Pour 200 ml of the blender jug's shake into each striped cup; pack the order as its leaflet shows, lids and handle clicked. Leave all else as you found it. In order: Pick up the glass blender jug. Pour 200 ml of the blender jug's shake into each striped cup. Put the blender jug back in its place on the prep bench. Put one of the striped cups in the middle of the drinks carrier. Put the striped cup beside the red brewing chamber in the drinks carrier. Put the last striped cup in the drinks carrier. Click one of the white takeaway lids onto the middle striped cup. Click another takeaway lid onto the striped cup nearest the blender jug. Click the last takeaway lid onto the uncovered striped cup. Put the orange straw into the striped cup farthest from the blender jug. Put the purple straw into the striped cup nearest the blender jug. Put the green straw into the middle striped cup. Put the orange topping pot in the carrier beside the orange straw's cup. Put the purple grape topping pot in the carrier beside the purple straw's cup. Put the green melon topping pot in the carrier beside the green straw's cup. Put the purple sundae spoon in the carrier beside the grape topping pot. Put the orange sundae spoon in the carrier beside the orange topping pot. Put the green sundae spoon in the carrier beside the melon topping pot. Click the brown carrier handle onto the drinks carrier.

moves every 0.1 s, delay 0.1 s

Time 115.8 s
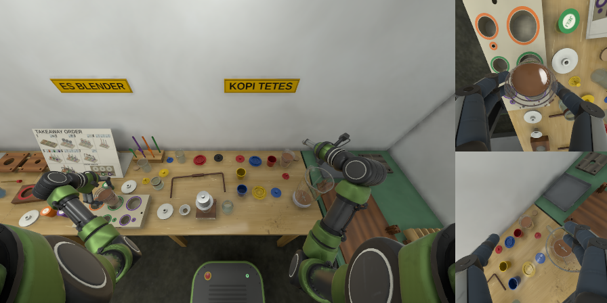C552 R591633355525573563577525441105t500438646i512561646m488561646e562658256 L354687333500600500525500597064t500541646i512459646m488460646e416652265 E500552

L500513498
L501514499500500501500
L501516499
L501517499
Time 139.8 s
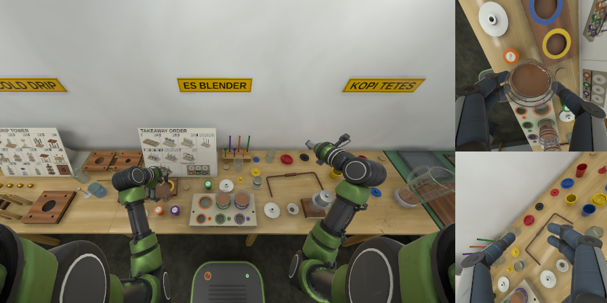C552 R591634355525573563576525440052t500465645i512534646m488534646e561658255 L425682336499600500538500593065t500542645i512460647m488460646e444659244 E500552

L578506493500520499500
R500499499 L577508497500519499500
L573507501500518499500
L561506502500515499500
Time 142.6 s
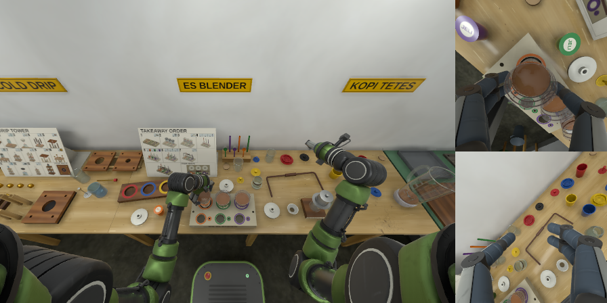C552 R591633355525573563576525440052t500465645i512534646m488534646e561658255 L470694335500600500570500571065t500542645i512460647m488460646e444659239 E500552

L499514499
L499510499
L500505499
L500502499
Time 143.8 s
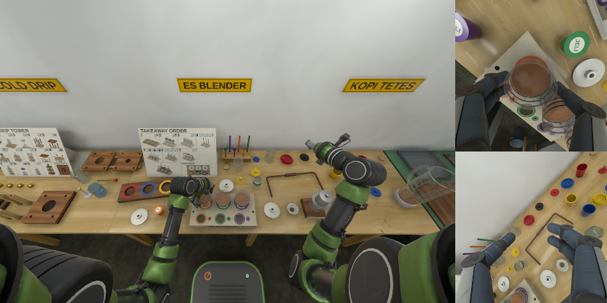C552 R591633355525573563576525440052t500465645i512534646m488534646e561658255 L470700335500600500570500571069t500544645i512458647m488458646e443659238 E500552

L500489499t500509500i500491500m500489500
L500480499m500491500
L500472499m500494500
L500471499t500502500
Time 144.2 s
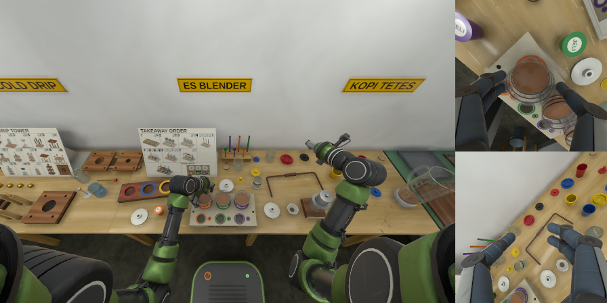C552 R591633355525573563576525440052t500465645i512534646m488534646e561658255 L470695335500600500570500571085t500552645i512450647m488449647e444659239 E500552

L499479499
L499488500
L499496499
hold
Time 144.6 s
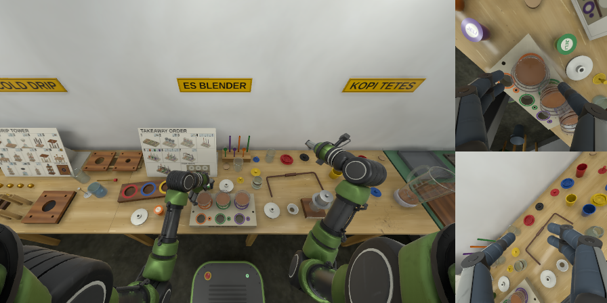C552 R591633355525573563576525440052t500465645i512534646m488534646e561658255 L470689335500600500570500571087t500553645i512449647m488448647e444659241 E500552

hold
L511501510500506500500t500496500i500504500m500504500
L522501521500512500500t500488500i500511500m500512500
L536502535500519500500t500488500i500511500m500512500
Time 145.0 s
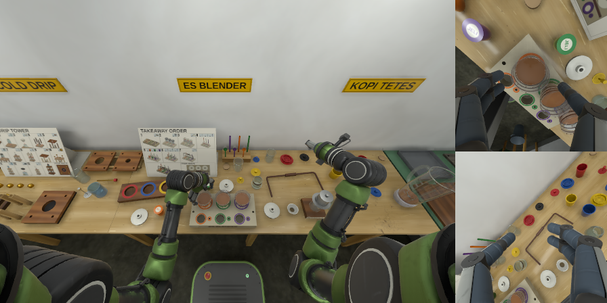C552 R591633355525573563576525440052t500465645i512534646m488534646e561658256 L472689336500600500573500569084t500551645i512450647m488450647e445659245 E500552

L543503543500523500500t500488500i500511500m500512500
L548505547500526499500t500499500i500501500m500501500
L548508547500526499500t500495500i500504500m500504500
L542517541500523499500t500495500i500505500m500505500
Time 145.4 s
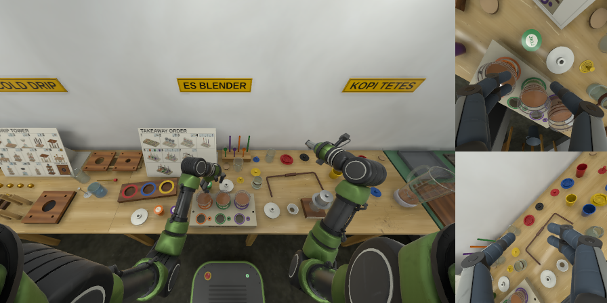C552 R591633355525573563576525440052t500465645i512534646m488534646e561658255 L486691351499600500588501547063t500540646i512460647m488461647e450656265 E500552

L535527533500519499500t500495500i500505500m500505500
L522532520501512499500t500499500i500501500m500501500
L511530510501506499500t500495499i500504499m500503499
L503520502t500499500i500501500m500501500
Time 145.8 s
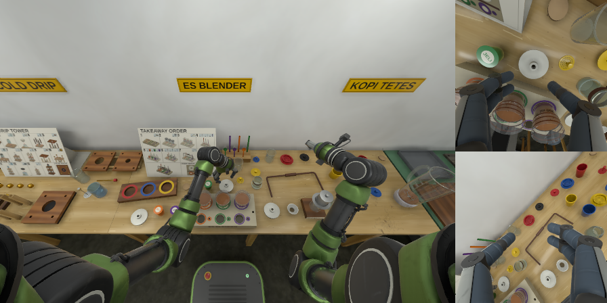C552 R591633354525573563576525440052t500465645i512534646m488534646e561658255 L498699362500600499596501527054t500536646i512464647m488465647e455652275 E500552

Lt500496500i500503500m500503500
Lt500501500i500501500m500500501
hold
Lt500502500m500499500
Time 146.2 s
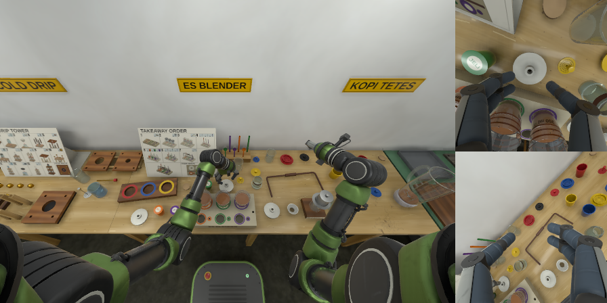C552 R591633354525573563576525440052t500465645i512534646m488534646e561658255 L498703362500600500596500526050t500534645i512466647m488466647e455652275 E500552

Li500499500
hold
hold
L499507499t500495500i500505500m500509500
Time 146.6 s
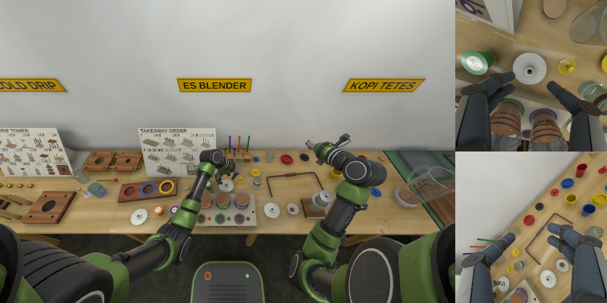C552 R591633354525573563576525440052t500465645i512534646m488534646e561658255 L498703362500600500596500526052t500535645i512466647m488466647e455653275 E500552

L499516500t500490500i500510500m500510500
L499525500t500497500i500502500m500502500
L499527500t500498500i500502500m500502500
L500525499t500499500i500501500m500501500
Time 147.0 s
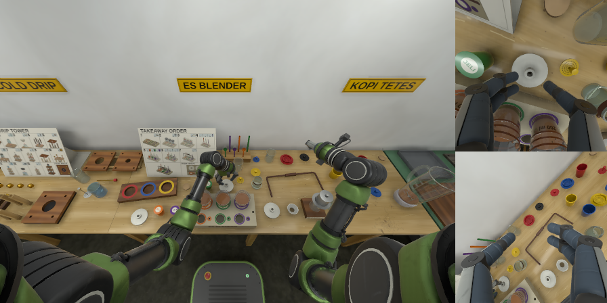C552 R591633354525573563576525440052t500465645i512534646m488534646e561658255 L498709363500600500596500526040t500529645i512472647m488472647e455652275 E500552

L500521499t500494499i500505499m500505499
L500516499t500499500i500501500m500501500
L499511499t500496499i500503499m500503499
L499508499t500499500i500502500m500501500
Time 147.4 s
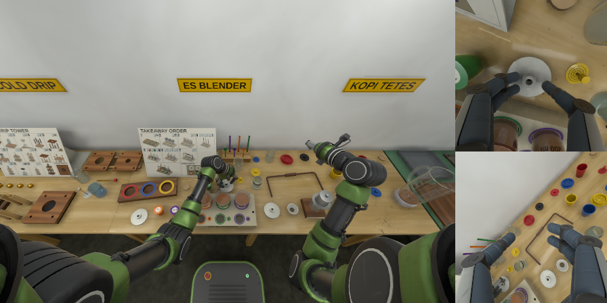C552 R591633354525573563576525440052t500465645i512534646m488534646e561658255 L498716362500600500596500526035t500526645i512474646m488475646e455652276 E500552

L499505499t500498500i500501500
L499503499t500495499i500503499m500504499
Lt500492498i500506499m500506499
hold
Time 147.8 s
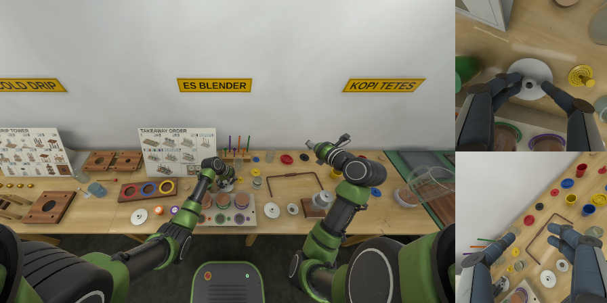C552 R591633355525573563576525440052t500465645i512534646m488534646e561658255 L498718363500600500596500526029t500523645i512476646m488477646e455652276 E500552

Lt500495499m500505500
Lt500498500
hold
L500499499t500497500i500502500m500503500
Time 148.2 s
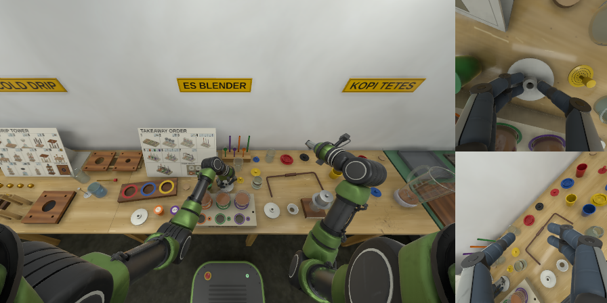C552 R591633355525573563576525440052t500465645i512534646m488534646e561658255 L498718363500600500596500527019t500518644i512481645m488481645e455652276 E500552

Lt500497499i500502500
L500498499t500495499i500504500m500505499
hold
Lt500497499i500502500m500504499
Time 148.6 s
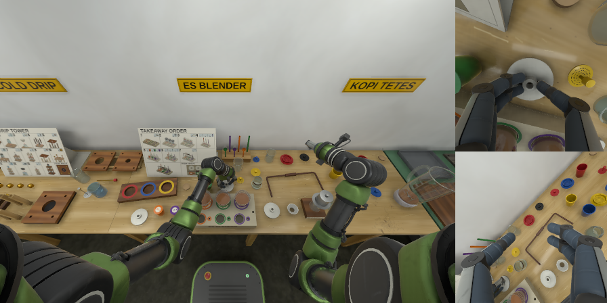C552 R591633354525573563576525440052t500465645i512534646m488534646e561658255 L498718363500600500596500526017t500517644i512483645m488482646e455652276 E500552

Lt500498500i500501500
hold
hold
hold
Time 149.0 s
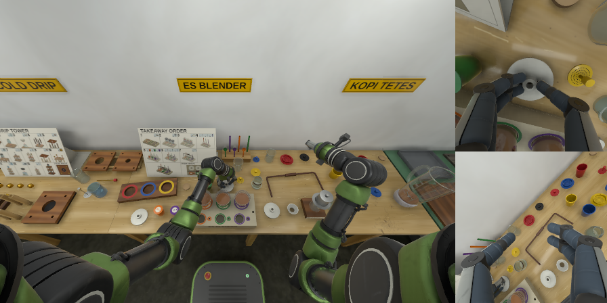C552 R591633354525573563576525440052t500465645i512534646m488534646e561658255 L498718363500600500596500526017t500517644i512483645m488482646e455652276 E500552

L499497499t500497499
L499481499
L500462499500501500500
L500442498499503499500
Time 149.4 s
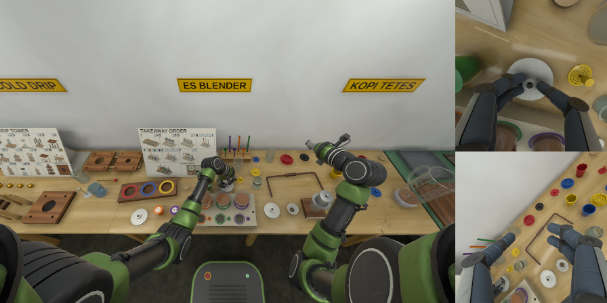C552 R591633354525573563576525440052t500465645i512534646m488534646e561658255 L498715362500600500596500526017t500517644i512483645m488482646e455652275 E500552

L500432494497505498500
L498431481496509500500t500496499i500502500m500505499
L496439465496511502500t500495498
L491459446498510502500t500494498i500503499m500506499
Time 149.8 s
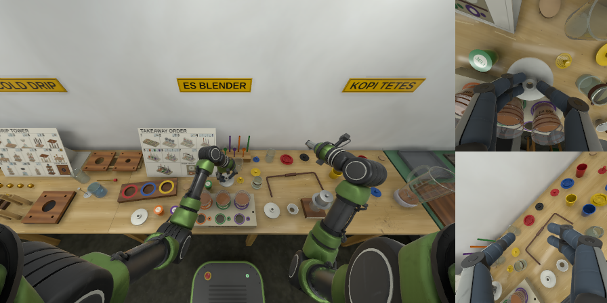C552 R591633354525573563576525440052t500465645i512534646m488534646e561658255 L498692359501600498598499520016t500517644i512484646m488482646e455653275 E500552

L487479435501506500500
L488495438502504499500i500504499m500507498
L492503450503504500500
L497504471
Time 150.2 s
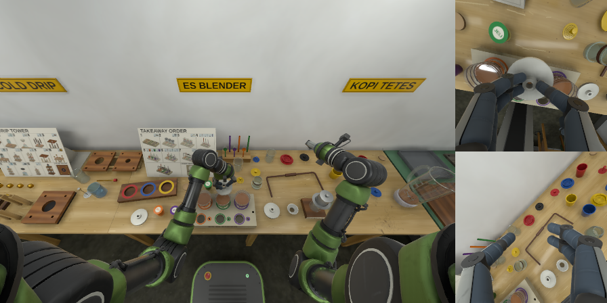C552 R591633354525573563576525440052t500465645i512534646m488534646e561658255 L495685340500600499599500512015t500516644i512484645m488482646e450657259 E500552

L499503487
hold
hold
L499500499
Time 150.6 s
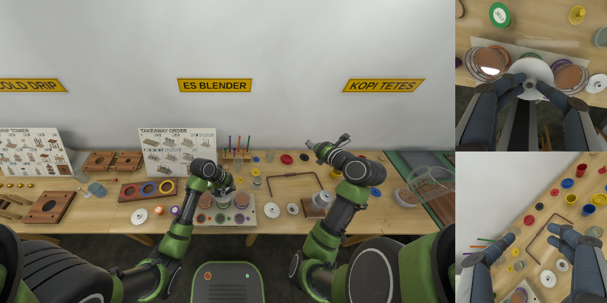C552 R591633355525574563576525440052t500465645i512534646m488534646e561658255 L494686335500600500600500510015t500516644i512484646m488482646e449658256 E500552

hold
L499499498500501500500
hold
hold
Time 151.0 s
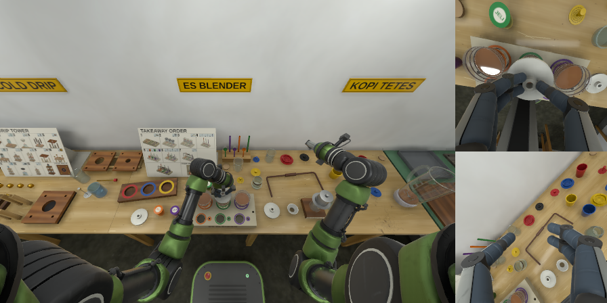C552 R591633355525573563576525440052t500465645i512534646m488534646e561658255 L494686335500600500600500509015t500516644i512484646m488482646e449658256 E500552

hold
L499505500
L499510500500499500500
L499512499
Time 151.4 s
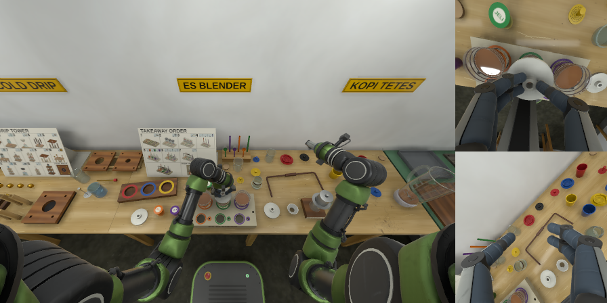C552 R591633355525573563576525440052t500465645i512534646m488534646e561658255 L494687335500600500600500509015t500516644i512484646m488482646e449658256 E500552

L500511499
L500509499
L500507499
L499506499
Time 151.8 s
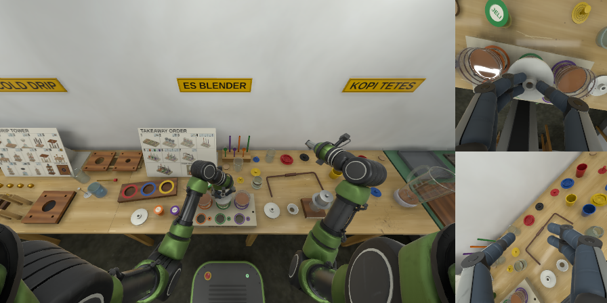C552 R591633355525573563576525440052t500465645i512534646m488534646e561658255 L494691335500600500600501510015t500516644i512484646m488482646e449658255 E500552

L499506499
L499507499
L499507499
L499509499
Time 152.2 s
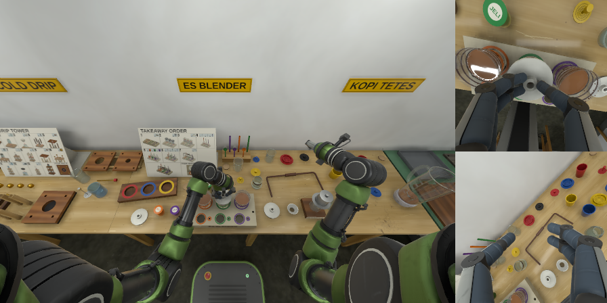C552 R591633355525573563576525440052t500465645i512534646m488534646e561658255 L494692335499600500600501510015t500517644i512485645m488484645e449658255 E500552

L499510499
L499511499
L499512499
L499512499
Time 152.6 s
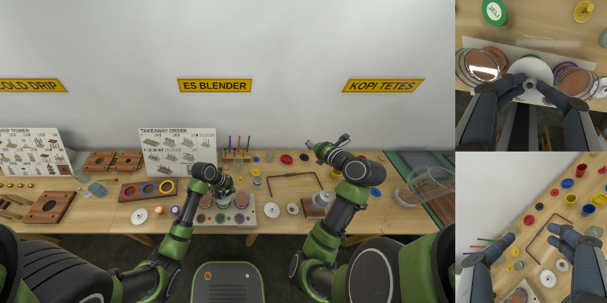C552 R591633355525573563576525440052t500465645i512534646m488534646e561658256 L495693336500600500600500510015t500516644i512485645m488483645e449658256 E500552

hold
hold
hold
R492515495496499501500 L499505499500500500500t500495499m500505500
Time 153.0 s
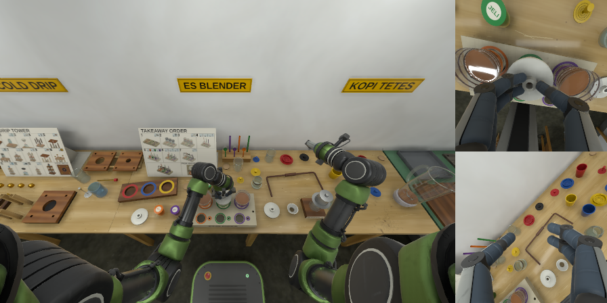C552 R591633355525573563576525441052t500465645i512534646m488534646e561658256 L495693336500600500600500510015t500516643i512484645m488483645e449658256 E500552

R485531489491498502500 L499500499t500498500i500501500m500502500
R476549482485497504500 L500499499t500501500i500499500m500499500
R472557478482496505500 L499496500t500502500i500498500m500498500
R469562475481496506500 L497483500501499500500t500503500i500497500m500497500
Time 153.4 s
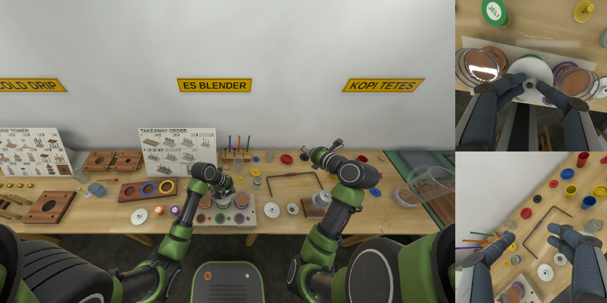C552 R585645350521581555577521440052t500465645i512534646m488534646e557659249 L495692335500600500600500510017t500517644i512483645m488482645e448658255 E500552

R469565474481496506500 L491467501503498500500t500504500i500496500m500496500
R468565474480496506500 L475455504507495500500t500507501i500493501m500493501
R468566474480496506500 L456453507511491500500t500508501i500493501
R468566474480496506500 L441455509514488501500i500494501
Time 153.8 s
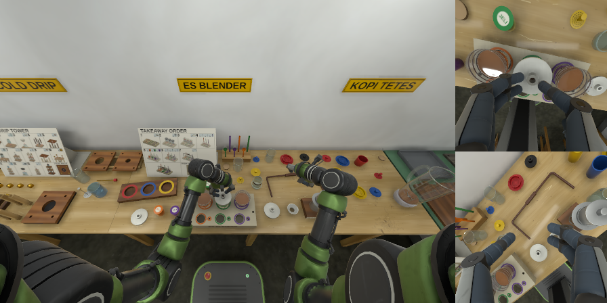C552 R574667342513593536579512440052t500465645i512534646m488534646e553659239 L490682336500600505599500513027t500522644i512478646m488477646e447658254 E500552

R468566475480496506500 L435458511516486501500t500504501
R469565475481496506500 L433460512517486501500
R471561477482496506500 L432461512517486501500m500499500
R476551480485497505500 L432462513517486502500t500501500i500499500
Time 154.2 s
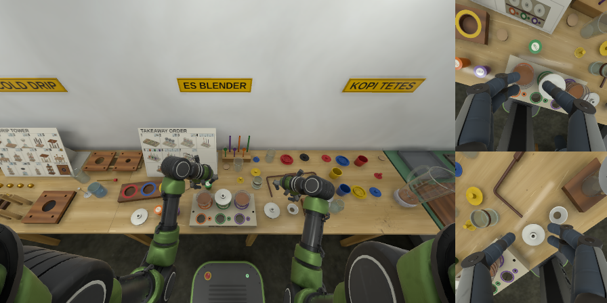C552 R564690333505599513581504441052t500465645i512534646m488534646e553658235 L468667341497597523596496528036t500527645i512474646m488474646e445659249 E500552

R482538485488498504500 L432461513517486502500
R489522491 L433461513517486502500
L433461513518485501500
L433462513518485501500
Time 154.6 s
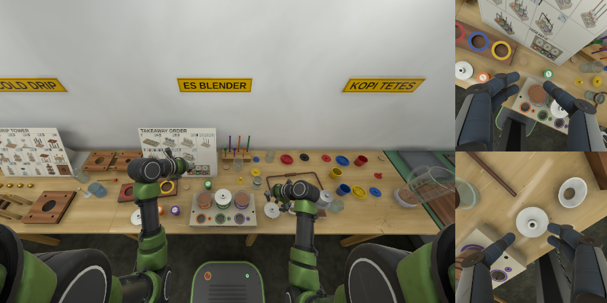C552 R558703328501600500582499443052t500465645i512534646m488534646e553658234 L447656345492592539591491541037t500528645i512473646m488473646e444659248 E500552

L433462512517485502500
L434462512517486502500
L437464512516487502500
L448470510514489501500
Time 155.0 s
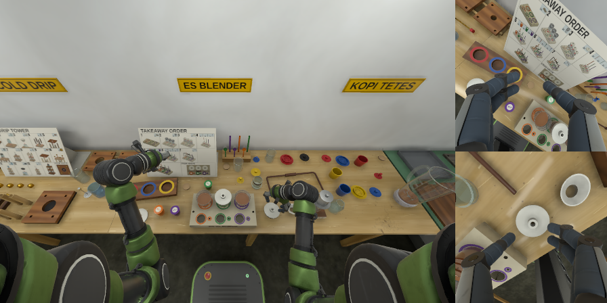C552 R558703328501600500582499443052t500465645i512534646m488534646e553658234 L421641351482580557582480554037t500528645i512473646m488473646e440658253 E500552

L461477507510491501500
L478486503
hold
hold
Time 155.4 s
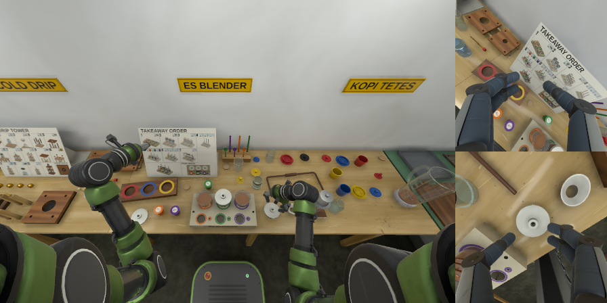C552 R558703328501600500582499443052t500465645i512534646m488534646e553658234 L408633354475574563576475559037t500528645i512473646m488473646e438658255 E500552

L501500499501500500500
hold
hold
L500499499
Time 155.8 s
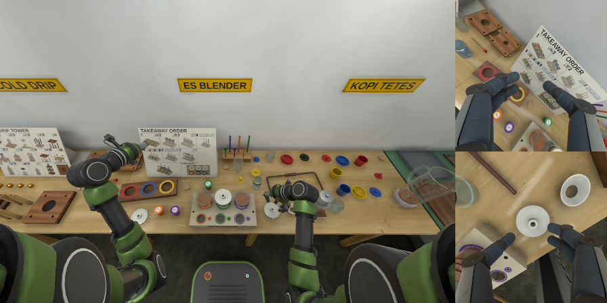C552 R558703328501600500582499443052t500465645i512534646m488534646e553658234 L408633354475573563576474559037t500528645i512473646m488473646e438658255 E500552

hold
hold
R501500500
hold
